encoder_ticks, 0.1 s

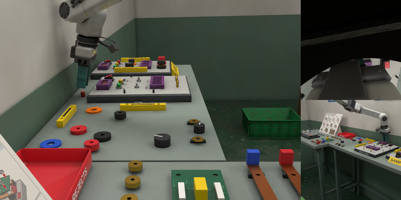R joints -7 61 86 43 -59 -62 -37, 924 -214 48, 20 -1 -98, -7 -100 0, 22. Torso joints 568. Base. Camera 734 823 310, -3 -95 -30, -100 3 -3
1968,2744,3027,2536,1372,1340,1623,22,568,0,0,2048

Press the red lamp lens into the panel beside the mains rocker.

1986,2733,3018,2499,1373,1359,1640,22,568,0,0,2048
